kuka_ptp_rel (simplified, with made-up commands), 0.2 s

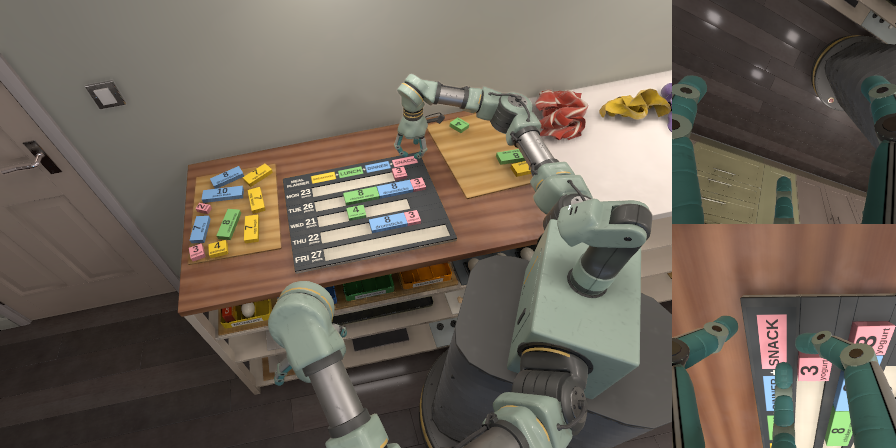R joints 99 62 -89 75 -132 125 56, 508 -492 69, -2 0 -100, -5 100 0, 49, tips 0 -55 146, 18 11 146, -19 10 147. L joints 139 51 -106 91 -117 145 -106, 424 335 289, 0 0 -100, 0 -100 0, 142, tips 0 82 147, 71 -41 147, -71 -41 147. Torso joints 264. Base. Camera 236 520 1041, 32 -53 -79, -91 -40 -10

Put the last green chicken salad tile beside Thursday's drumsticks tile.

R: PTP_REL {A1 0.82, A2 3.92, A3 -0.47, A4 -2.97, A5 -1.27, A6 0.19, A7 -0.18}
R: GRIP(48.3)
L: PTP_REL {A1 -0.03, A2 -0.02, A3 -0.01, A4 -0.05, A5 0.00, A6 -0.02, A7 -0.02}
